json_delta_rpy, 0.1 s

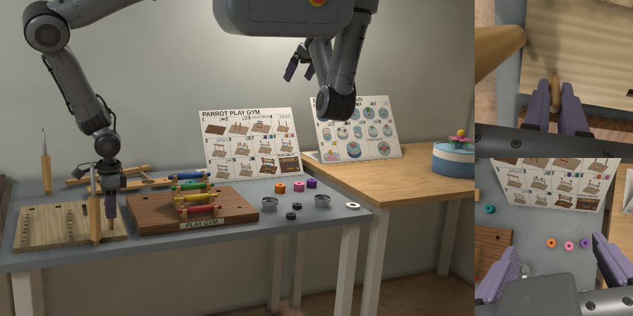R 408 -257 435, 47 17 -87, 34 -94 0, 94. L 183 420 71, 0 0 -100, 100 5 0, 16. Base. Camera -1145 481 615, 91 -30 -28, -31 -95 3

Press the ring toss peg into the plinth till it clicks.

{"left": {"grip": 0.00}}
